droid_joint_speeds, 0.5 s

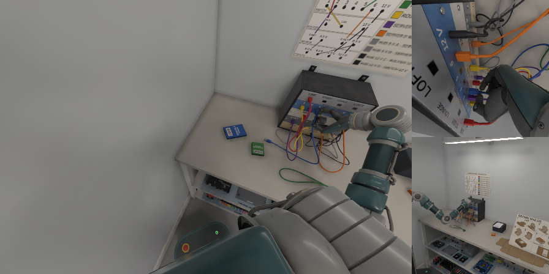R joints -16 42 65 88 72 -90 134, 353 -638 174, 98 9 -16, -17 4 -99, 2, tips 18 35 106, 18 59 108, 6 43 74, -10 41 65, -21 39 60. Torso joints 722. Base. Camera 117 -33 633, 54 -21 -82, -37 -93 0

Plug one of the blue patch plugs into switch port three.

[0.04, 0.10, -0.06, -0.12, 0.00, -0.05, 0.07, 1.00, 0.002, 0.014, -0.007, 0.002, -0.022, -0.008, 0.000, 0.000, -0.002, 0.000, 0.000, 0.000, -0.001, 0.000, -0.003, 0.000, 0.000, 0.000, 0.000]
